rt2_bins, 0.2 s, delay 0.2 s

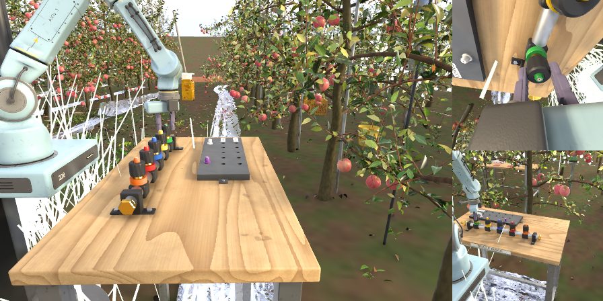R 465 139 945, -1 1 -100, -88 -47 0, 32. Camera 638 -800 1155, 1 95 -30, 100 -1 0

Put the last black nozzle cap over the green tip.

0 127 123 128 128 128 41 174
